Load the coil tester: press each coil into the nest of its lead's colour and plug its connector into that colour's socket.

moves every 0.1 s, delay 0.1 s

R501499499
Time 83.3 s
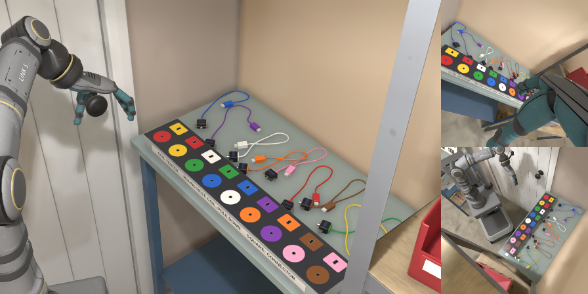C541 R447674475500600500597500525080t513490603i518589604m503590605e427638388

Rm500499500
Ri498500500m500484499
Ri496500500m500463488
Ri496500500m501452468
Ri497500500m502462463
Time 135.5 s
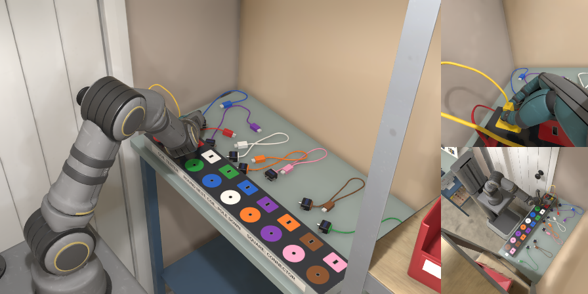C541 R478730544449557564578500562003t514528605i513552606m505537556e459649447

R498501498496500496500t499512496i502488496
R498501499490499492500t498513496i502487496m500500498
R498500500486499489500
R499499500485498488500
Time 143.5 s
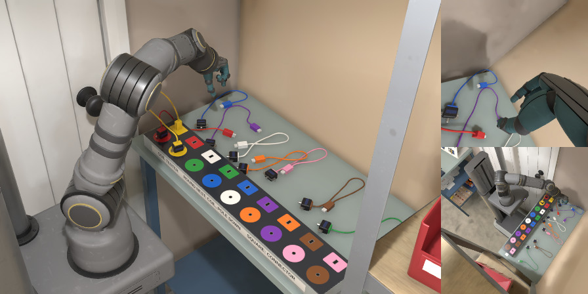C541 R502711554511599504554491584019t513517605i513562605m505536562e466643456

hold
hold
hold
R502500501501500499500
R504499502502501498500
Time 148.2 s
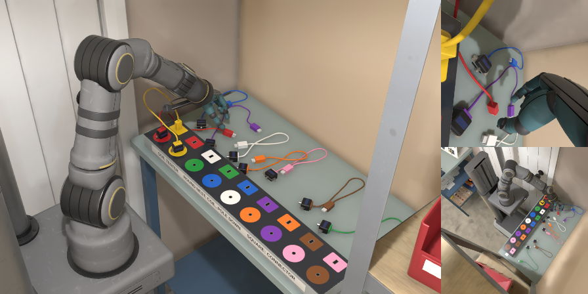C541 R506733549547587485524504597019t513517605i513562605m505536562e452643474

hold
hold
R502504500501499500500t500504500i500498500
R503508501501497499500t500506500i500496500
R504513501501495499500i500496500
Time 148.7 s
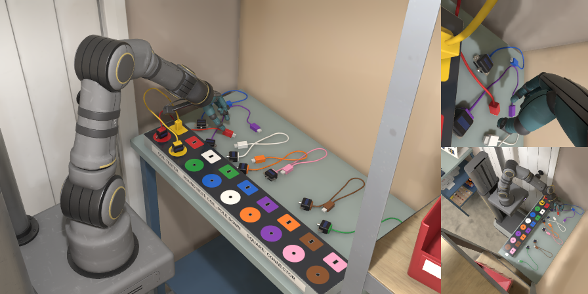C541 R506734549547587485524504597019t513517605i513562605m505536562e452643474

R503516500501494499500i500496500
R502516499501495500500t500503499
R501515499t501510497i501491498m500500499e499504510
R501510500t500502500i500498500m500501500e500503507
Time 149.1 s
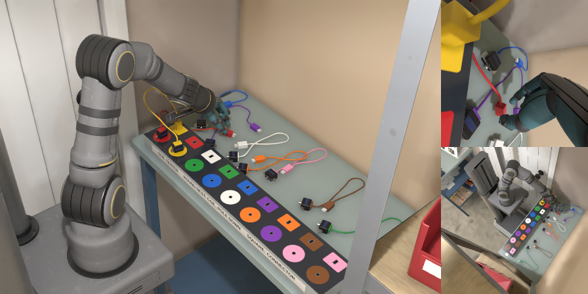C541 R507739550549587489518502598011t513523605i513558605m505536562e452645478

R501507500t500507498i501492498m500500499
Rt499495501i499503501m500500501
hold
Rt499494501
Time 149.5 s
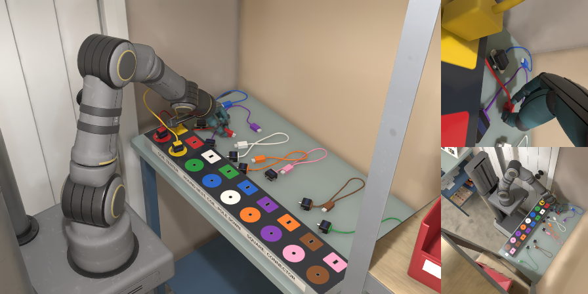C541 R507742550549587490517502598003t513528603i514552604m506536561e452646479

Rt500497501
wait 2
Rt500506500i500495500
hold
Rt500506500
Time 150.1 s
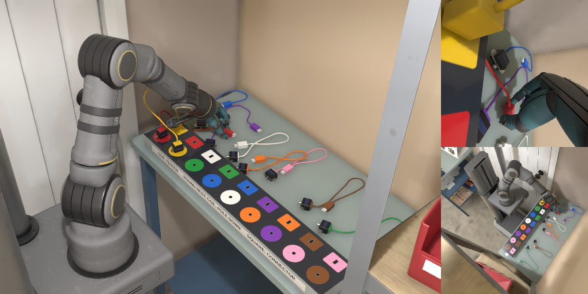C541 R507742550549587490517502598009t513523605i513555605m506536562e452646479

Rt500505500i501495500
Rt500505500i501495500
Rt500501500i500498500
Rt501506498i501494498m500500499
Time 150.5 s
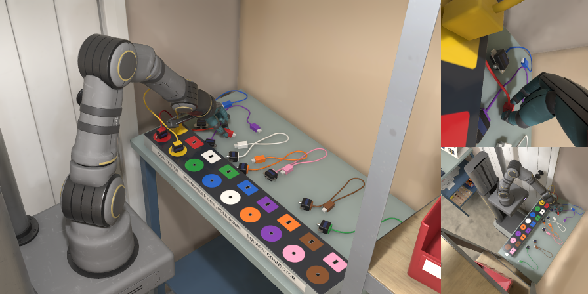C541 R507742550549587490517502598002t513529605i513550606m506536562e452646479

Rt502511495i502489495m500500497
Rt502515494i503486494
Ri502487495m500500497
Ri501486495m500500497
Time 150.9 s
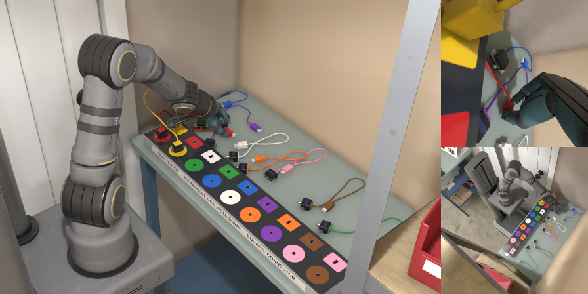C541 R507742550549587490517502598000t513530604i514549605m506536560e452646479

Ri501486495
Rm500500497
hold
hold
R507494503499501500500m500500498e497501503
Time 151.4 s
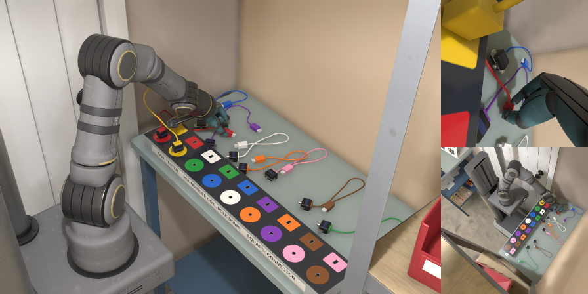C541 R507742550549587490517502598000t513530604i513549605m506537556e452646479

R514487508e501502503
R517481511498500503500e515500495
R517477510498497506500m500501498e529499485
R516475508498495508500e534499479
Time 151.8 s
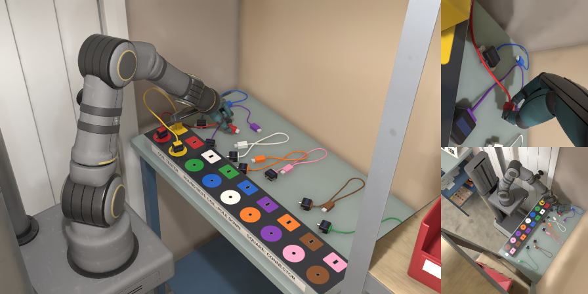C541 R510739552548587488518503598000t513530604i513549605m506537555e453646480

R513473506498493511500e535501476
R510470504497491514500
R506468501497489518500
R502466499497488520500
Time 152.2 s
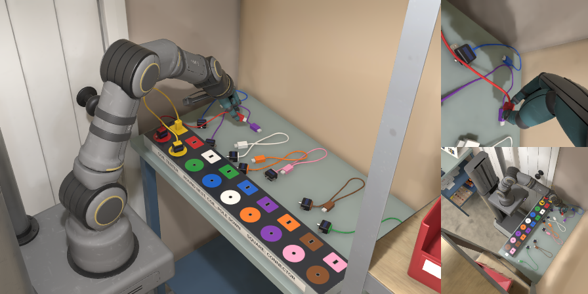C541 R515731554539591487512508599001t513530604i513549605m506538553e465646473

R498466496497487521500
R495468494497487520500
R492470491497487520500
R489473489497488520500
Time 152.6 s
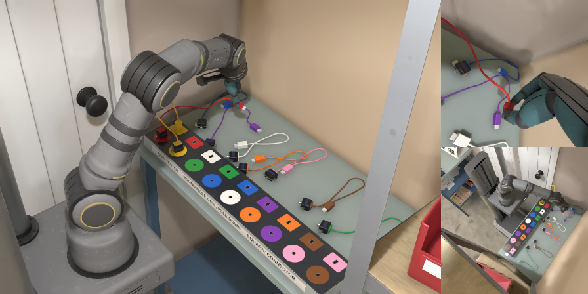C541 R514720553519597488496513599001t513530604i513549605m506538553e474648467

R487476487496488520500
R484480484496488520500
R482484483496488520500
R480487481496489520500
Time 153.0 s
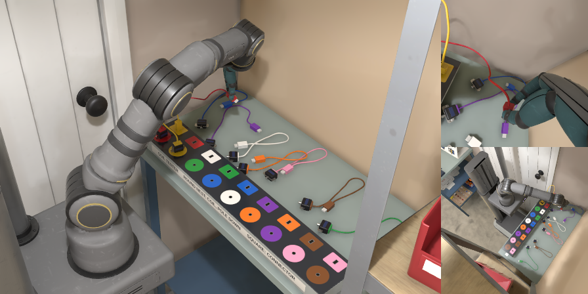C541 R509712549499599485479515597001t513530604i513549605m506538553e479651464

R479492481495489520500
R479496480495489520500
R478500480495488520500
R478503480496488520500
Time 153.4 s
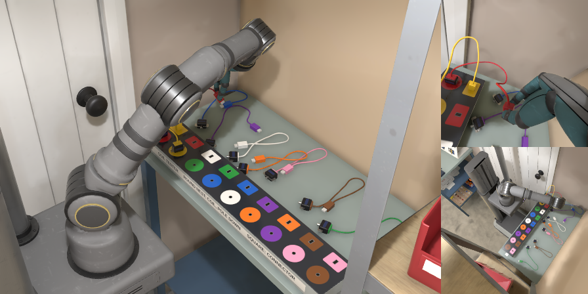C541 R501709543479595479464513592001t513530604i513549605m506538553e483653463

R479508481495488520500
R480513482495489520500
R482521485495489519500
R485531487496490518500
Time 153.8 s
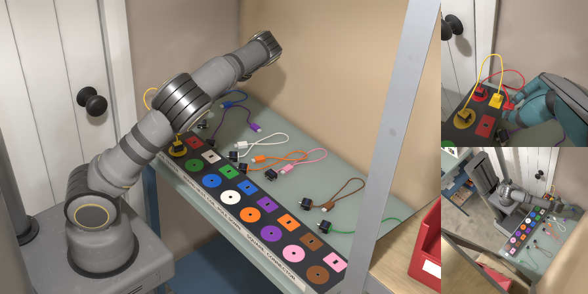C541 R493710536462587470449507586001t513530604i513549605m506538553e487657463

R489537490497491515500
R493538493498494510500
R496530496
R498518498499499502500
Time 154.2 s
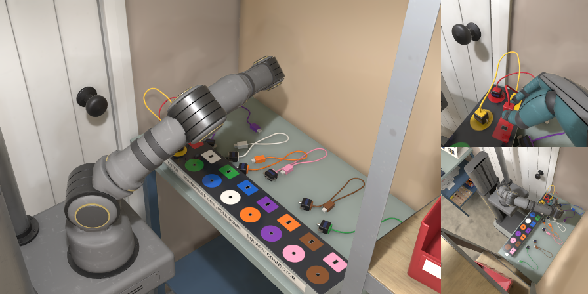C541 R489721532451578462440501580001t513530604i513549605m506538553e494665465

hold
hold
hold
hold
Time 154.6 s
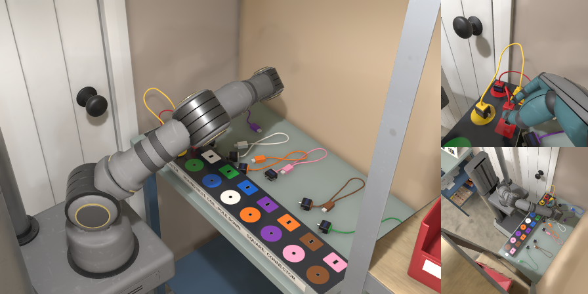C541 R488726532449577461439500579001t513530604i513549605m506538553e495667465

R501504500
R501508500500501500500
R501511500
R501510500
R501508500
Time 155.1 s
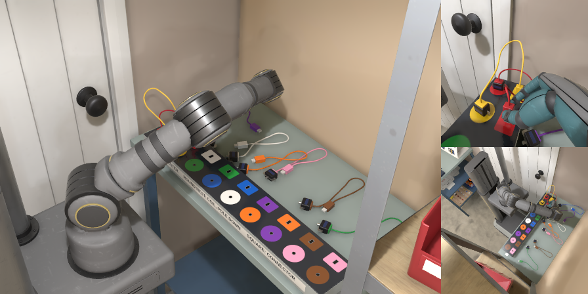C541 R488728532449577461440500580001t513530604i513549605m506538553e495668465

R500506500
R499503498
R498502497
R497502497
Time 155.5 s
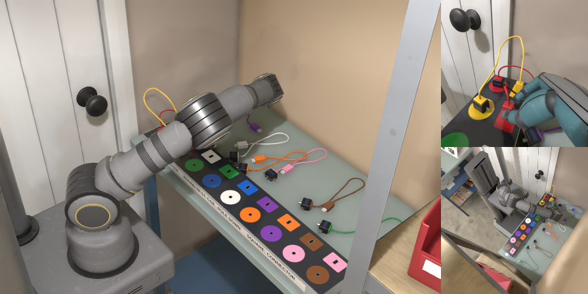C541 R488730532449577461440500580000t514530604i513549605m506538553e496668466

R498502497
R500502499
R502502501500500499500
R503502501503499495500
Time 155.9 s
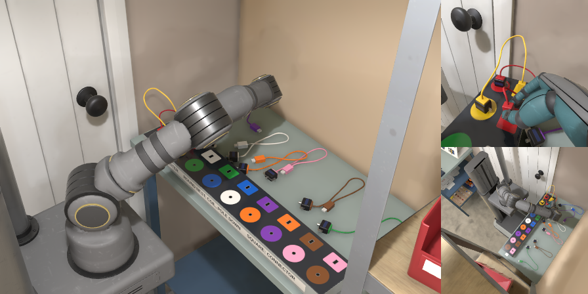C541 R487730531449577461440500580000t513530604i513549605m506538553e496668465

R502502501507498491500
R501501500510498488500
R500501499511498486500t499513496
R500501499511498486500
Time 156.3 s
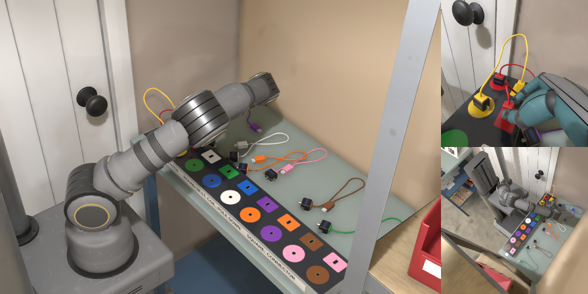C541 R488730532456583465438500579000t515530604i513549605m506538553e494665464

R500501499511497487500
R500501499508498490500
R501501499
R501500499
